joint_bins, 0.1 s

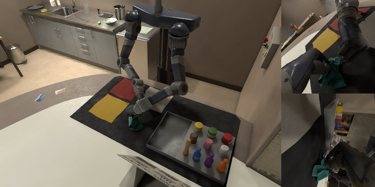R joints 2 26 -74 76 -9 -22 -27, 451 199 49, 80 19 -57, -18 98 8, 0, tips 14 40 125, 17 50 125, 7 45 63, -10 43 56, -22 42 51. L joints 40 43 -49 67 68 -91 -80, 508 199 72, 0 0 -100, -5 100 0, 0, tips 14 -44 124, 16 -60 126, 7 -45 63, -10 -43 56, -22 -42 51. Torso joints 791. Base. Camera 1011 797 989, -51 -53 -67, -69 72 -4

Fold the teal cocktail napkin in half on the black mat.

128 128 128 128 128 128 128 0 128 128 128 128 128 128 128 128 128 128 128 128 128 128 128 128 128 128 128 128 128 128 0 127 142 131 127 117 131 128 128 130 128 129 131 128 129 130 128 128 128 128
